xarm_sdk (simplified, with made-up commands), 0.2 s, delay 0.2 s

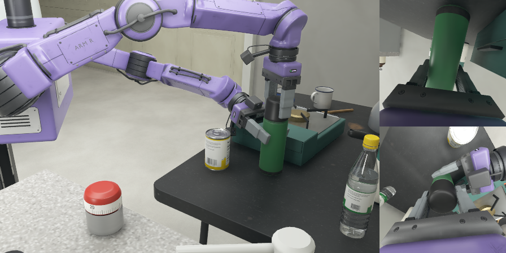R 665 -177 785, 0 -1 -100, -18 98 0, 59. L 664 -179 715, 42 -86 -28, 90 44 -1, 58. Camera 312 -1014 1118, 14 91 -40, 99 -15 0
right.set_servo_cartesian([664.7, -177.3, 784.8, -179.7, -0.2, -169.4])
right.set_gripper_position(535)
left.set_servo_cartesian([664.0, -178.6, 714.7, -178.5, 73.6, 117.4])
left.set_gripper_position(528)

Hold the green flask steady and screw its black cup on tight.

right.set_servo_cartesian([664.7, -177.4, 784.6, -179.8, -0.3, -172.2])
right.set_gripper_position(446)
left.set_servo_cartesian([664.0, -178.7, 715.5, -178.6, 73.6, 117.4])
left.set_gripper_position(448)
